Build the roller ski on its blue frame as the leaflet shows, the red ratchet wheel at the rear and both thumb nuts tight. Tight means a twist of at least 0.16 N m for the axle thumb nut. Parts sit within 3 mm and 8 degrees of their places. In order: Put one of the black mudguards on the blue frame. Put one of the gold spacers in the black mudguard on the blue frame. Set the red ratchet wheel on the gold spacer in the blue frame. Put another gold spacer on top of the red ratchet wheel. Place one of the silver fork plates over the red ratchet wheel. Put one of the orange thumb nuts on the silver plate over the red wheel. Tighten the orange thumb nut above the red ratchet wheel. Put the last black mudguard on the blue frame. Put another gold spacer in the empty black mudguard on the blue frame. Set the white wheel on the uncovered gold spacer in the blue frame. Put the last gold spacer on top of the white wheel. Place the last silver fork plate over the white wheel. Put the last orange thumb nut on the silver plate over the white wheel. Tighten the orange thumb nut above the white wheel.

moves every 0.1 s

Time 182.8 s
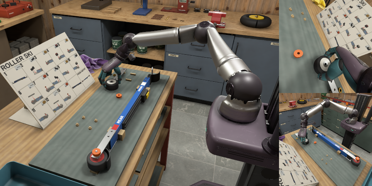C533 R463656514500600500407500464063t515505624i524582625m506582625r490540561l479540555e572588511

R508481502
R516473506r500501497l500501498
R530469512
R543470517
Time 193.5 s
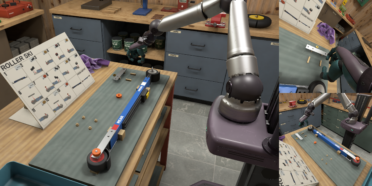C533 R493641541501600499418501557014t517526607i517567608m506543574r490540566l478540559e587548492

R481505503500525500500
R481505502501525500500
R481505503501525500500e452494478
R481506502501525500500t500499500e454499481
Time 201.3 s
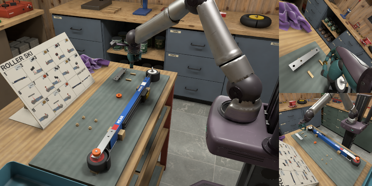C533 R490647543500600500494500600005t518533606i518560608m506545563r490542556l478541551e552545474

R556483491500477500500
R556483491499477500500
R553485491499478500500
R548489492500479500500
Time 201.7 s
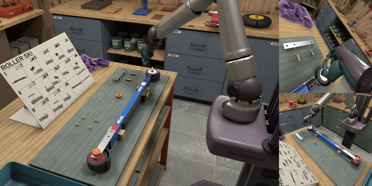C533 R508642540500600500468500595005t518533606i518560608m506545563r490542556l478541551e569534469

R537498494500484500500
R526505496500489500500
R515508498
R507507499
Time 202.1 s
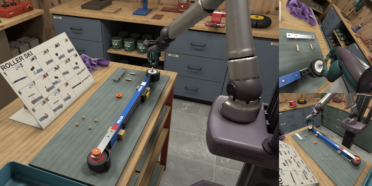C533 R517643539500600500457500590005t518533606i518560608m506545563r490542556l478541551e577532468

R503504499500499500500
R501502499
hold
hold
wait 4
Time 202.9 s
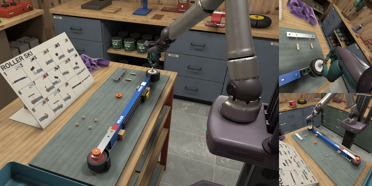C533 R517644539500600500456500590005t518533606i518560608m506545563r490542556l478541551e577532469

Rt500504499i501493496r500501499
hold
hold
R501500499
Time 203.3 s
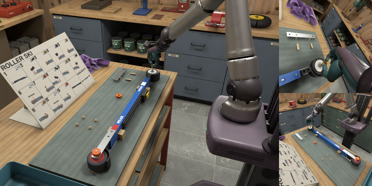C533 R517644539500600500456500590005t518532607i518559607m506545563r490543556l478541551e577532469

R501502499
R501504499
R501506499
R501508499
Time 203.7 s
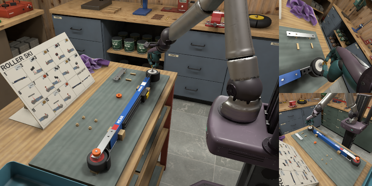C533 R517645539500600500456500590005t518532607i518559607m506545563r490543556l478541551e576532469

R501510498t501506497i501495498e494503504
R501514499e490505504
R501517499
R501516498
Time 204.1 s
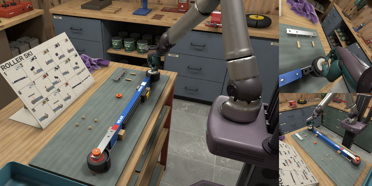C533 R517650539500600500456500590005t519532607i518559607m506545563r490543556l478541551e573534470

R501511499
R501506499
hold
hold
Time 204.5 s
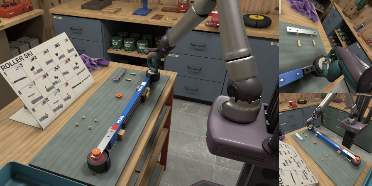C533 R517652538500600500456500590005t518533606i518560608m506545563r490543556l478541551e570535470

hold
hold
hold
hold
Rt500502499i501497498
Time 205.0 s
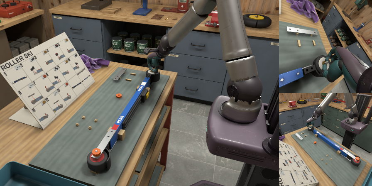C533 R517652538500600500456500590005t518533606i518560608m506545563r490543556l478541551e570535470

Rt500500501i500499500
Rt500497501i500502500
Rt500495500i499504500
Rt500496500
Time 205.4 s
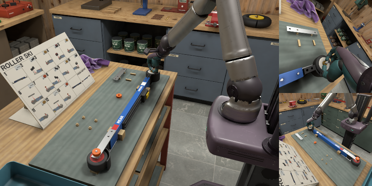C533 R517653538500600500456500590010t518529606i518563608m506545563r490543556l478541551e570535470

Rt500499500i500503500m500500501r500500501l500500501
hold
Ri500501500
R501497499m500499505r500500503l500500501
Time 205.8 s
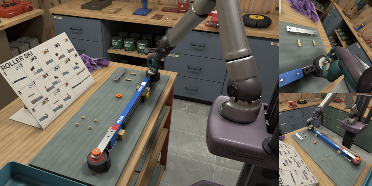C533 R517653538500600500456500590011t518529607i518565608m506545564r490543557l478542552e570535470

R501495499t499500500m500498507r500498506l501497503
R501490499m500498508r500499504l500499503
R501485499m500500506r500497504l501497504
R501481500m500500504r500498503l501500505
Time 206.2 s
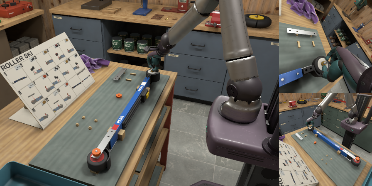C533 R517649538500600500456500590010t518529607i518565608m506543572r490540562l478539556e572534470

R501482499r500498503
R501486499r500500502
R500491499l500500501
Rr500501501
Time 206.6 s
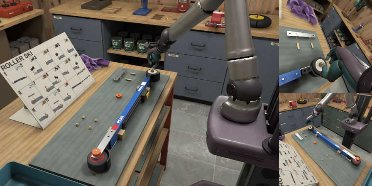C533 R517645538500600500456500590010t518529607i518565608m506543574r490540565l479539559e576532469

Rr500501501
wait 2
Rt500499501i499501502m500500501
Rt500493509i499509511m499500510
Rt501481517i500523517m498514535
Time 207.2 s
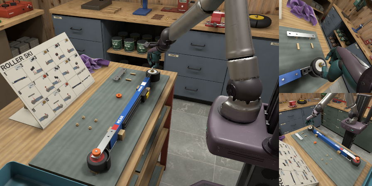C533 R517645538500600500456500590017t518525612i517571615m506543580r490540566l479539559e577532469

Rt501468516i504534514m498544548
Rt500469508i505527506m499559539
Rt498477500i506514500m502544517
Rt497489498i504506498m502524502
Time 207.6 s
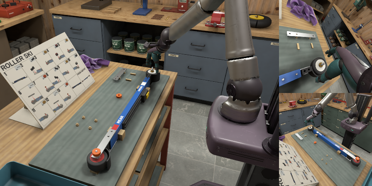C533 R517645538500600500456500590094t517491624i522602625m505598626r490540566l479539559e577532469

Rm502511500
hold
Rm500504500
hold
R501496499t499516502i500491500m500488500
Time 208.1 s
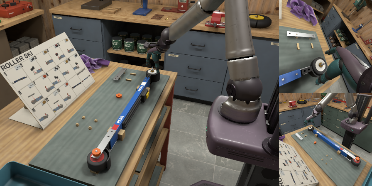C533 R517645538500600500456500590096t515488623i523601626m506606625r490540566l479539559e577532469

R501489499t499516501m500488500
R498482500500498500500m500489500
R492476501500495500500t500509499i500492499m500489499
R482480503500491500500t500512500i500490500m500488500
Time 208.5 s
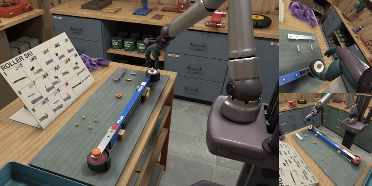C533 R515639539500600500453500589068t515506624i523589626m506590625r490540566l479539559e580532469

R471490505500486500500t500515500i500490500m500488500
R462502506500481500500t500513500i500489500m500488500
R456510507500478500500i500489500m500488500e504528544
R454513507500477501500t500502500i500495500m500495500
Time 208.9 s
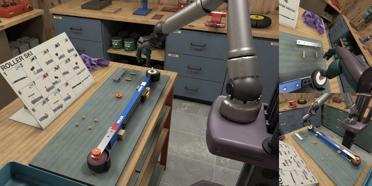C533 R503640541501600500436501577040t515521624i523575626m506575625r490540566l479539559e582537477

R453515507500476501500t500501500i500495500m500495500
R453515507500476501500t500502500m500499500
R453515507500476501500t500501500m500498500
R453515507500477501500t501505499i500497499m500497499
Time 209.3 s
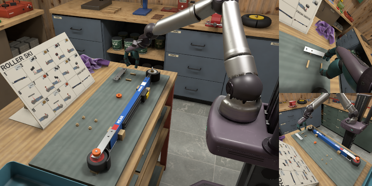C533 R487645543501600500417501556036t515522624i523572626m506573625r490540566l479539559e582550493

R454516507500477501500t501500500i500499500m500499500
R459516506500479501500t500499500
R467516505500483501500
R478514503501488501500t500499500
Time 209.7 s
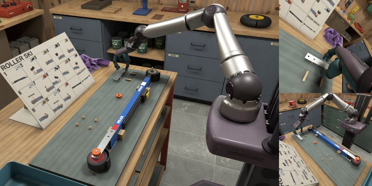C533 R475650545500600499407501538035t515522624i523571626m506572625r490540566l479539559e578568505

R488510501
R495506500
hold
R500500499500500500500
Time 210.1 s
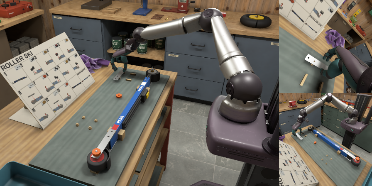C533 R471653546500600500405500533035t515522624i523571626m506572625r490540566l479539559e575572507

hold
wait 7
R500503499
R500506499
R500512499e500510504
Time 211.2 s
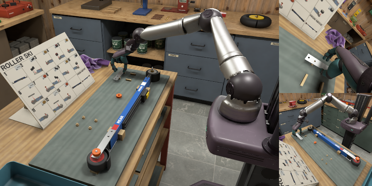C533 R471654546500600500405500533035t515522624i523571626m506572625r490540566l479539559e575573507

R501515499e499510504
R501513499
R501509499
hold
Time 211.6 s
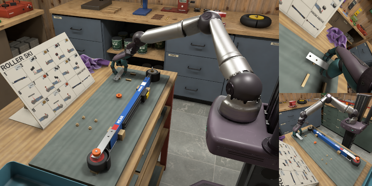C533 R471659546500600500406500533035t515522624i523571626m506572625r490540566l479539559e575575508

hold
R501500499
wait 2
Rt500504500i500494500m500495500
hold
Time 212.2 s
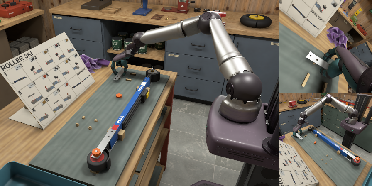C533 R471659546500600500405500533034t515522624i523570626m506571625r490540566l479539559e575576508

Rt500504500i500494500m500495500
Rt500504500i500494500m500495500
Ri500494500m500495500
Rt500499500i500499499m500495500
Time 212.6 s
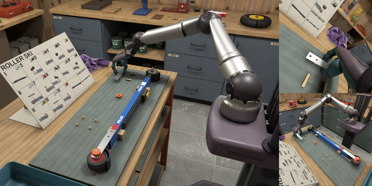C533 R471659546500600500405500533024t515526624i524564626m506565626r490540566l479539559e575576508

Rt500502500i500497499m500499500
Rt500509498i500495498m500498498r500500499l500500499
Rt501515496i499493498m500496497r500500497l500500497
Rt501516496i499492498m500494497l501500497
